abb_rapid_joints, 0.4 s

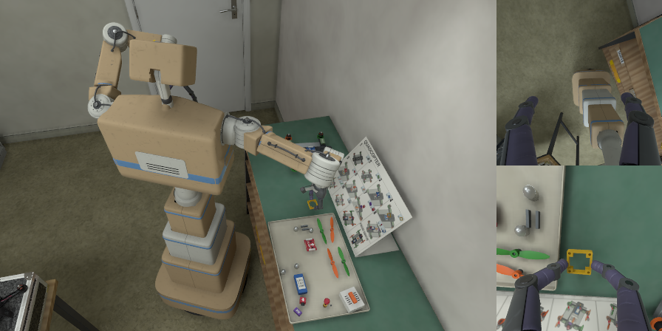R joints 85 116 -120 110 -57 -6 53, 86 -567 57, 1 6 -100, 88 47 4, 35, tips 0 -26 146, 0 26 147. L joints 125 12 -117 100 -65 30 -94, 384 143 279, 0 0 -100, 0 -100 0, 126, tips 0 75 146, 0 -74 147. Torso joints 616. Base. Camera -814 -511 1293, 64 17 -75, 25 -97 -1
T_ROB_R: MoveAbsJ [85.3,115.6,-119.7,110.1,-56.5,-5.6,53.1], vmax, fine, tool0;
T_ROB_R: g_MoveTo 34.7;
T_ROB_R: Set_thumb [0.0,-25.8,145.9];
T_ROB_R: Set_index [0.0,25.6,146.9];
T_ROB_L: MoveAbsJ [124.9,12.2,-117.5,99.6,-65.4,30.1,-94.3], vmax, fine, tool0;
T_ROB_L: g_MoveTo 126.1;
T_ROB_L: Set_thumb [0.0,74.5,146.0];
T_ROB_L: Set_index [0.0,-74.1,146.5];
Set_torso [616.0];
Set_base [0.0,0.0,0.0];

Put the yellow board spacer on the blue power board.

T_ROB_R: MoveAbsJ [83.3,103.7,-116.5,112.7,-61.5,-12.6,50.1], vmax, fine, tool0;
T_ROB_R: g_MoveTo 19.9;
T_ROB_R: Set_thumb [0.0,-20.2,143.8];
T_ROB_R: Set_index [0.0,17.9,145.3];
T_ROB_L: MoveAbsJ [125.1,12.5,-117.2,100.1,-65.4,30.1,-94.0], vmax, fine, tool0;
Set_torso [615.1];
Set_base [-0.1,0.0,0.0];
